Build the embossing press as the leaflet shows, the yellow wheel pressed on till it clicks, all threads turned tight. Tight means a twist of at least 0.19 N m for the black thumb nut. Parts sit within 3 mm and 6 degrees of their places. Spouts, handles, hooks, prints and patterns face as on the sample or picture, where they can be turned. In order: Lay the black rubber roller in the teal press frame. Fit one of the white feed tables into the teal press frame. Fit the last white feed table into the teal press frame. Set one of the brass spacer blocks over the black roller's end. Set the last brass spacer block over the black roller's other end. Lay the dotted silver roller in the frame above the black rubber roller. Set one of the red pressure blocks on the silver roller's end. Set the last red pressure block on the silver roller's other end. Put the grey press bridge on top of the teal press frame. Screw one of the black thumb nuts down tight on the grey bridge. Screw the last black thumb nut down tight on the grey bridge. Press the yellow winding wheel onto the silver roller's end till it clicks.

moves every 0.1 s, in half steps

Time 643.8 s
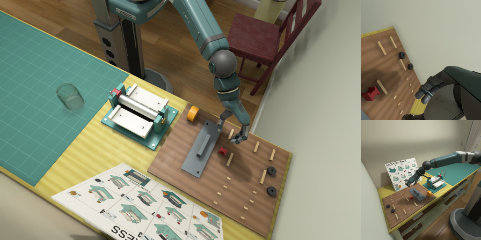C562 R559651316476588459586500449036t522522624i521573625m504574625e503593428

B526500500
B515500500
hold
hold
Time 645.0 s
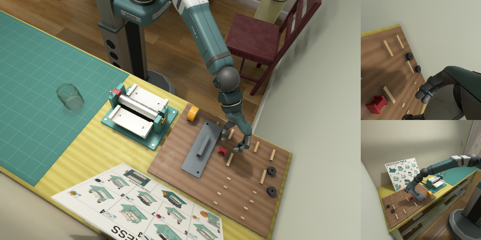C562 R564667314476588459586500449036t522522624i521573625m504574625e510596424

R502592501
R502574501
R502550501
R502524501
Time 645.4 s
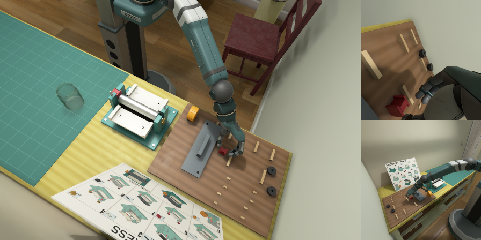C562 R564681314476588459586500449036t522522624i521573625m504574625e511603422

hold
hold
hold
R499512502
R497524500
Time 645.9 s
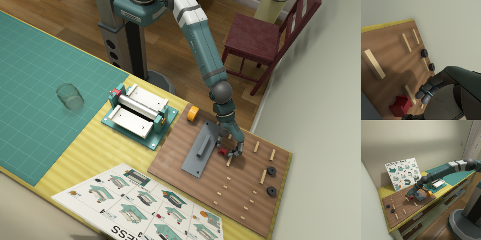C562 R564683315476588459586500449036t522522624i521573625m504574625e512604422

R497530500
R500524500
R500512500
hold
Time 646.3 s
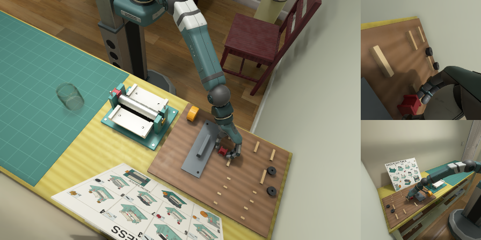C562 R563687314476588459586500449036t522522624i521573625m504574625e512607421

R500500500
hold
Rt500506500i501496500m500499500
Rt499506501i502497501
Rt499506501i502497501
Rt500507500i501496500
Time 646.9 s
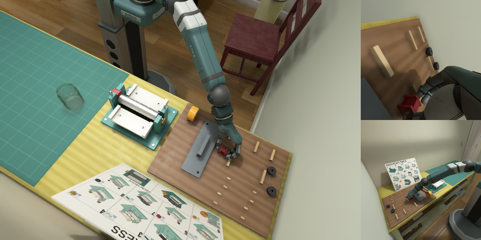C562 R564687315476588459586500449029t521527625i522570626m504573625e512607421

Rt500506499i500494499
Rt501507499i499494499
Rt501511498i499494499
Ri499494499
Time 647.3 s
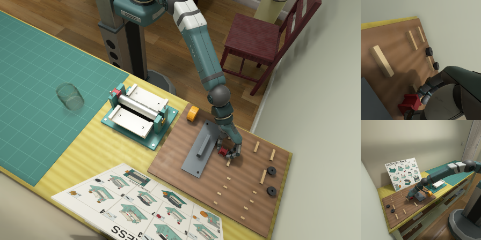C562 R564687315476588459586500449025t521530625i522569626m504573625e512607421

Rt502511498
hold
hold
hold
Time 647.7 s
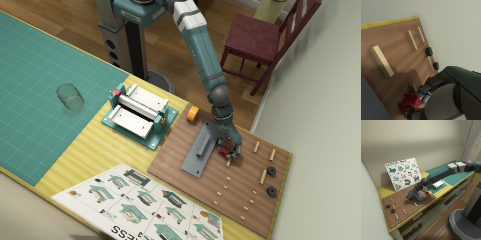C562 R564687315476588459586500449024t522532625i522570627m504573625e512607421

R500502500497496503500
R500504503490490505500
R502506504484486507500
R500506506481482510500
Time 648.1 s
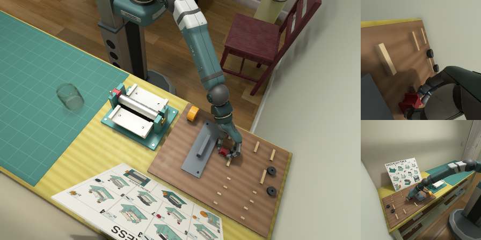C562 R564687315476585453589499454024t522533625i522570627m504573625e512605422

R499506504477480512500
R499506504474480512500
R499506504472482511500
R499506504472484511500
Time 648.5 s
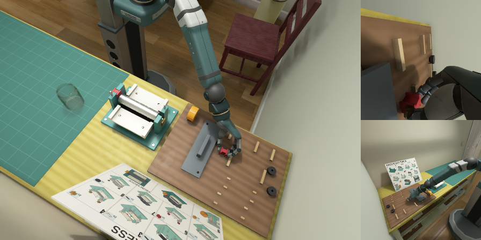C562 R564687315477573435594500466024t522533625i522570627m504573625e512601423

R499504504472486508500
R499504504475488508500
R497504503479490506500
R499504502485494505500
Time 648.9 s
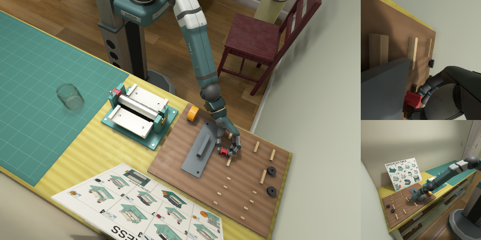C562 R564687315480559422597500475024t522533625i522570627m504573625e512600424

hold
hold
R500500500500500500500
hold
R500496500
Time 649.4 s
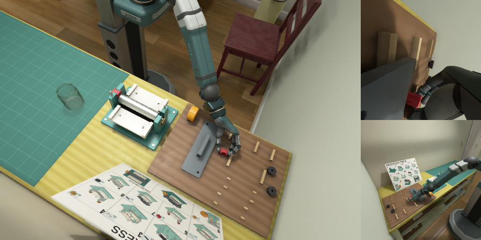C562 R564687315480556420597500476024t522533625i522570627m504573625e512600424

R500478500
R498454499
R492424503
R482408508500502500500
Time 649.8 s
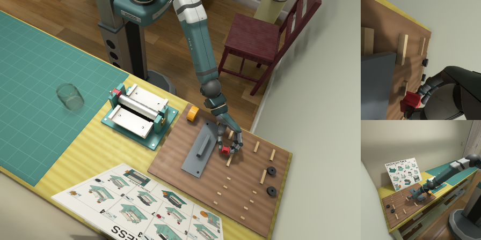C562 R563679316480556420597500476024t523533625i522570627m504573625e511594425

R464404514500504500500
R445414521500506500500
R426430529500508500500
R413446534500510500500
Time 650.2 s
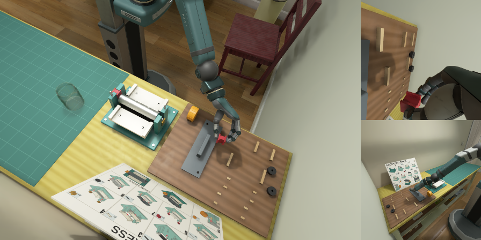C562 R553661320477556420596500473024t523533625i522570627m504573625e505577432

R405462537502510501500
R402472537502512501500
R397482538502512501500
R397490538500514500500
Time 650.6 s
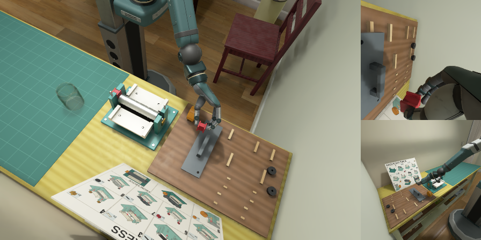C562 R534654328471556422594500465024t523533625i522570627m504573625e496565440

R399496538500514500500
R408500534502514501500
R425502526502510501500
R446502517502508501500
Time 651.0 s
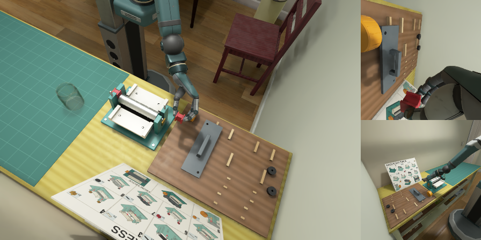C562 R516654336465556425591500457024t523533625i522570627m504573625e489559445

R469500508
hold
hold
R498500499
hold
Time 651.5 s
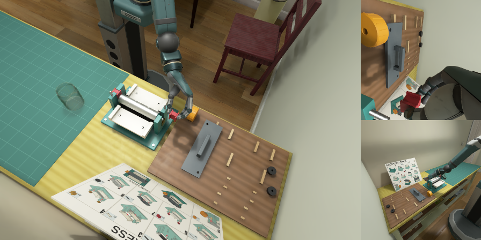C562 R512654337463556426590501456024t523533625i522570627m504573625e488558446

hold
B496500500
B483500500
B467500499
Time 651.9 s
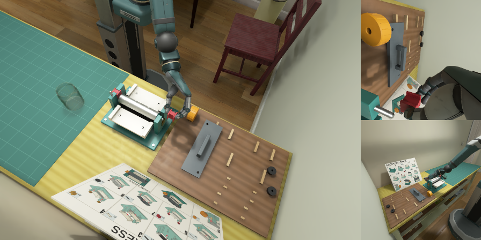C562 R509654339463556426590501456024t523533625i522570627m504573625e485558447

R493496505498500499500 B454500499
B451500500
B457500500
B470500500
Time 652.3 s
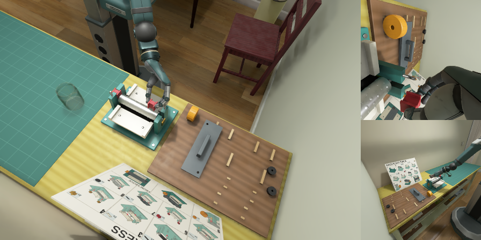C562 R491654348463556426590500455024t523533625i522570627m504573625e469558456

hold
hold
hold
hold
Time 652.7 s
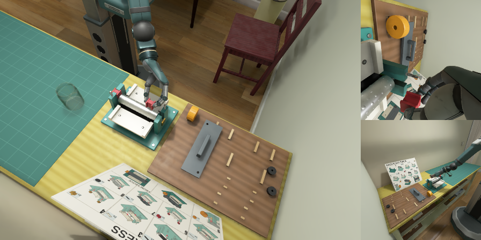C562 R491654349463556426590501456024t523533625i522570627m504573625e466558458

hold
hold
hold
hold
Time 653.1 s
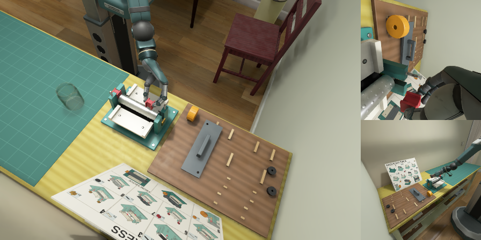C562 R490654349463556426590501455024t523533625i522570627m504573625e466558458

hold
hold
R503498500
R514492493501500498500
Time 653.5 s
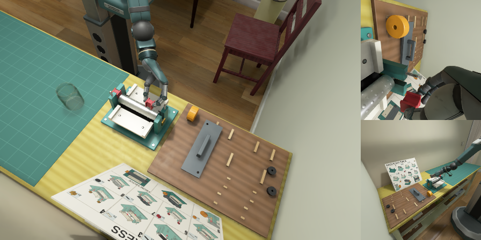C562 R491654349463556426590500456024t523533625i522570627m504573625e466558458

R526486485505498497500
R542496475508498494500
R550510472509498492500
R538524480
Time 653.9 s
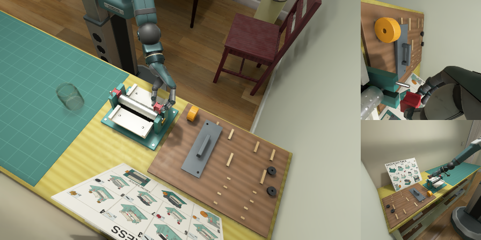C562 R499654344466562429590499456024t523533625i522570627m504573625e469560455

R521526491
R508518499501500498500
hold
R502502501500500500500
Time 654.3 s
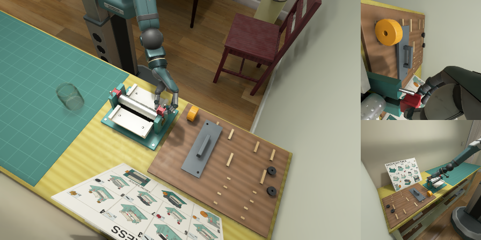C562 R500657343467563429590499456024t523533625i522570627m504573625e470562453

R500500500
R500500500
R500508500
R500518500
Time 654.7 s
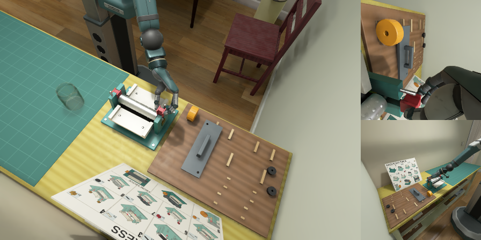C562 R500658343467562429590499457024t523533625i522570627m504573625e470563452

R500526500
R500530500
R499534502
R500532500
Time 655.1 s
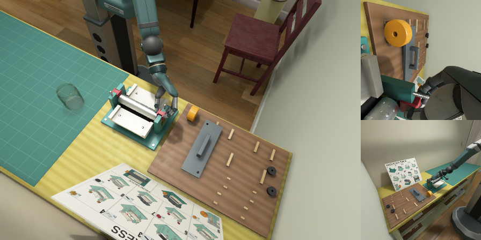C562 R500665343467562429590499457024t523533625i522570627m504573625e471566449

R502522501
R502508501
hold
hold
hold
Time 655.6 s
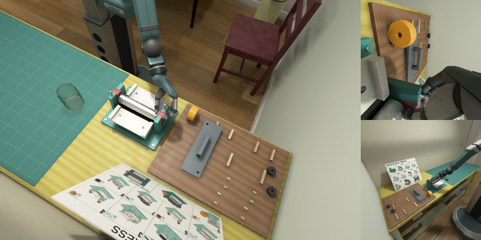C562 R500667343467562429590499457024t523533625i522570627m504573625e472567448

Rt503494500i500499500m500501500
R500500500t506494499i500499500
Rt507495499i500499500
Rt507493499i500499500
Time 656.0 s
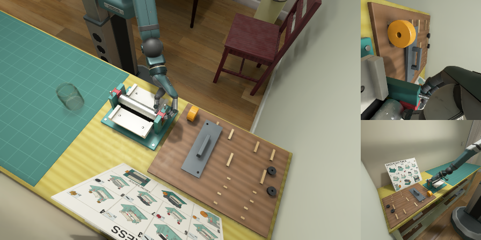C562 R501666343467562429590499457028t525529624i522570627m504574625e472567448

Rt506490500
Rt505488500
Rt503488500i500500499
Rt502489500
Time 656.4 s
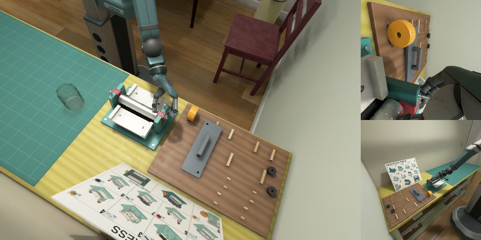C562 R501666343467562429590499457038t525519624i522570627m504574625e472567448

Rt500492500
Rt499498500i499500500
Rt499505500i499498500
Rt498505500i499497500
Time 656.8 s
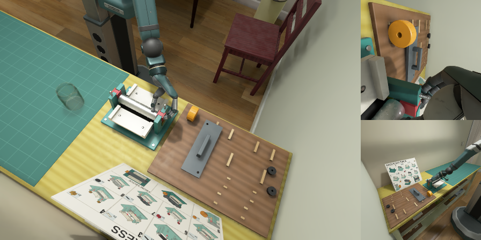C562 R500667343467562429590499457041t523517625i522571626m504574625e472567448

Rt498505500
R500492500t499508501i501497501
R500468500t501503501
R512446492504500498500t502500500i502497501
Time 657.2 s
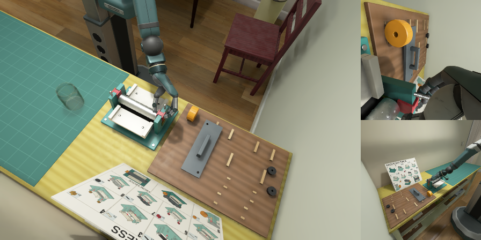C562 R501663343467562429590499457034t523523625i523569628m504574625e471566449

R544440477514502493500t501497500
R572450462520502488500i500501499
R588472452526504488500t499499500i499505499
R587488453525504490500t499500500i498506499
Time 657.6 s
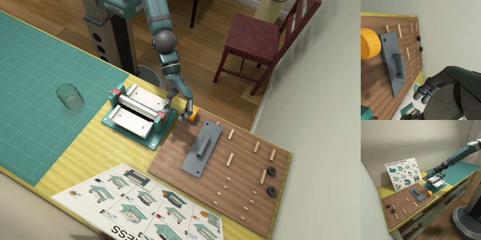C562 R515655335470575441589500454037t523520625i523570627m504574625e475567449

R570496465518504492500t499501500i498503499
R548498478511504493500i499501499
R523498491505502497500
hold
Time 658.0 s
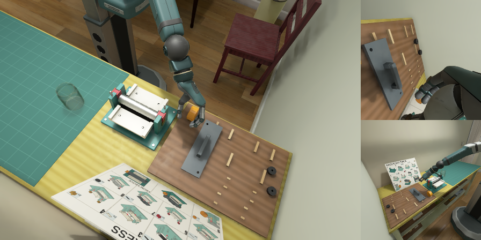C562 R523655331472580447588500453037t522521625i521572626m504574625e479575444

hold
hold
hold
Rt493497499i500503500m500501500
Rt493485499i500515500m500512500
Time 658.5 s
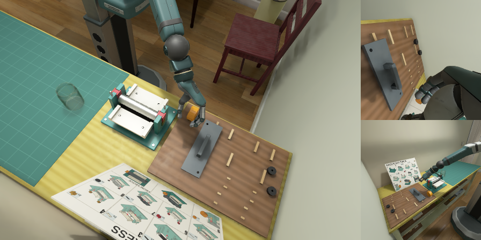C562 R523654331472580447588500453038t521521625i521573626m504574625e479574444

Rt494476500i500526500m500525500
Rt498473499i500527499m500524501
Rt499480498m500519500
Rt500489498m500511499
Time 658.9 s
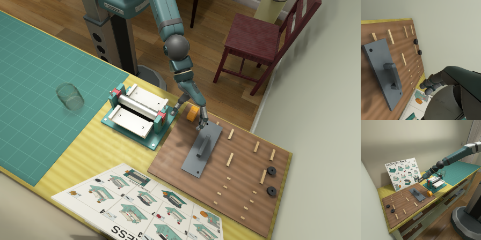C562 R523654331472580447588500453093t515493624i521603625m504600626e479574444

Rt500495499i500503499
hold
hold
hold
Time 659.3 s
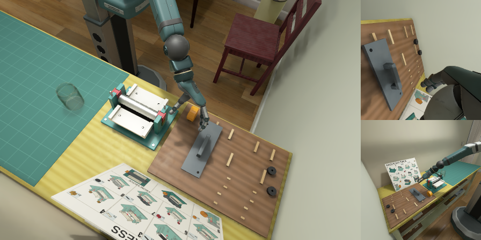C562 R523654331472580447588500453096t515488623i522605624m504606625e479574444

B507500500
B521500500
B538500500
B547500500
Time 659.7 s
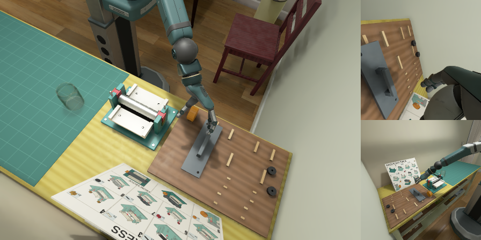C562 R532654327472580447588500453096t515488623i522606624m504606625e486574441

B548500501
B539500501
B523500500
hold
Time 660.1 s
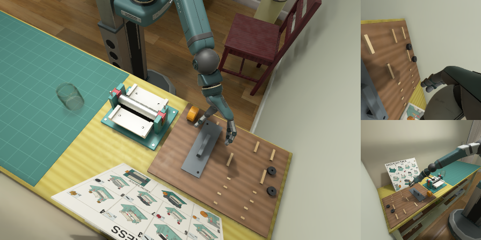C562 R545655320472580447588500453096t515488623i522606624m504606625e500574433

hold
hold
hold
hold
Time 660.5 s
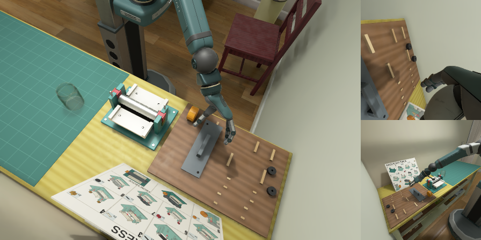C562 R545655320472580447588500453096t515488623i522606624m504606625e500574433

R500500500
hold
hold
R500510500t500505501i500492501m500493500
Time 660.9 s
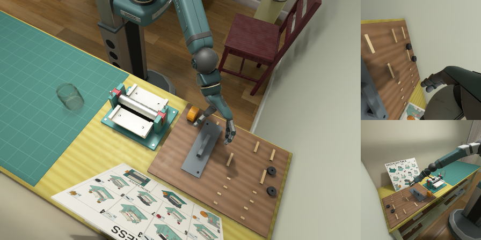C562 R545655320472580447588500453096t515488623i522605624m504606625e500575433

R500518500t500511501i500485501m500487500
R500524500t500514501i500486501m500487500
R500524500t500513500i500489500m500488500
R500526500t500512500i500489500m500488500
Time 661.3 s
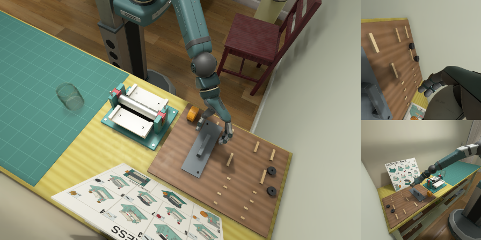C562 R544659320472580447588500453070t515504624i521588626m504590625e501576432

R500528500t500512500i500489500m500488500
R500532500t500513500i500489500m500488500
R500536500t500511500i500489500m500488500
R500538500t500510500i500495500m500495500
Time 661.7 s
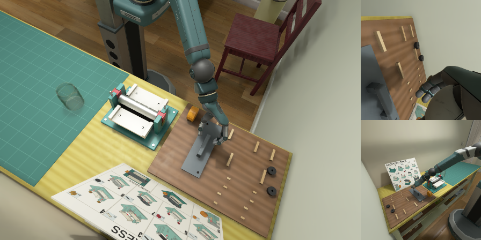C562 R544666320472580447588500453042t515518624i521574626m504575625e501579430

R500538500t500502500i500495500m500495500
R500532500t500503500m500497500
R500528500i500497500m500499500
R502520501t500511498i499492498m500497499
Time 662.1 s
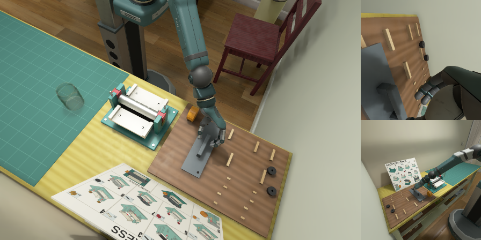C562 R544673320472580447588500453035t515522624i521570626m504572625e502582428

R502518501t500503499i500497499m500499500
R502518501t500499500i500502500
R500516500t500496501
R500510500
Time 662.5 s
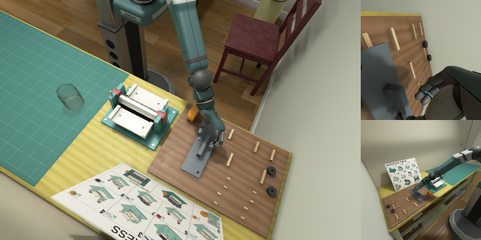C562 R545676320472580447588500453033t515523624i521570625m504571625e503584427

hold
R500500500
hold
R500502500
R500512500
R500524500502500501500
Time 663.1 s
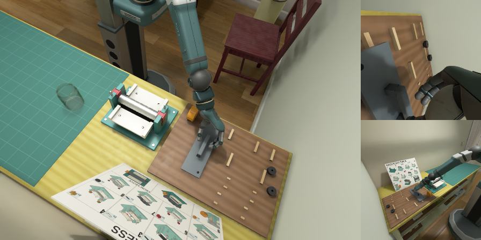C562 R545677320472580447588500453033t515523624i521571625m504571625e503585427

R500528500
R500522500
R500512500
R500504500
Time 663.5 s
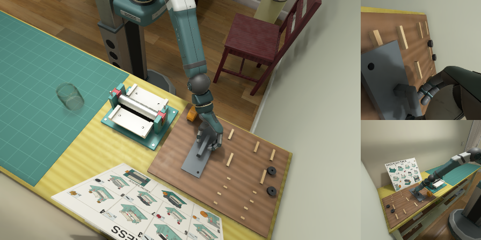C562 R544682320472580448588501453033t515523624i521571625m504571625e503588425

hold
hold
Rt500506500i500496500m500495500
hold
Ri500495500m500495500
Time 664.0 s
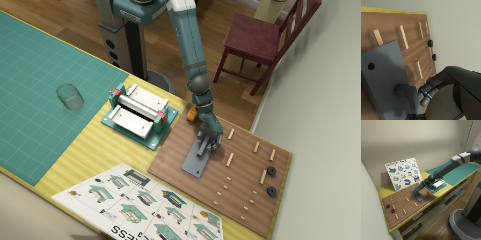C562 R544682320472580448588501453025t515527624i521567625m504567625e503588425

Rt500505500i500495500m500495500
Ri500495500m500495500
Rt500504500i500495500m500495500
Rt500504500i500495500m500495500
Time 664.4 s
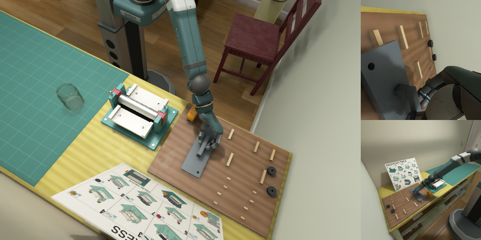C562 R545682320472580447588500453015t516532624i521562625m504562625e503588425

Rt500504500i500495500m501500500
Rt500504499i500497499m500498499
Rt501514495i499492497m500495498
Rt502523491i499486494m500491496
Rt503525489i499484493m500491496
Rt503525490i499483493m500490496
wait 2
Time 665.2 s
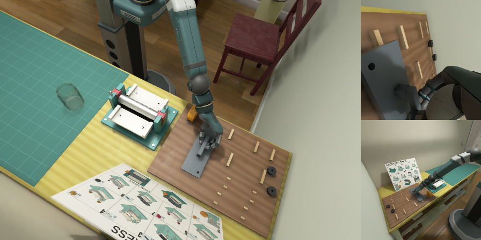C562 R545682320472580448588501453011t515534624i520560625m503560625e503588425

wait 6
R498490499
R498482499
R497468497497500500500
R491458495
